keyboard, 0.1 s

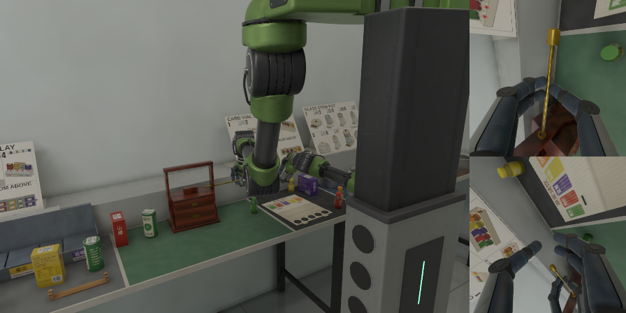R 186 498 1393, -38 71 60, -10 61 -78, 18, tips 0 -18 146, 12 17 147, -12 17 147. L -13 507 1381, -27 72 64, 30 69 -65, 2, tips 0 10 146, 12 -9 147, -12 -9 146. Base. Camera 664, -1 27 96, 100 4 0

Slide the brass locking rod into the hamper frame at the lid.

R> x1 L> a5 s3 x2
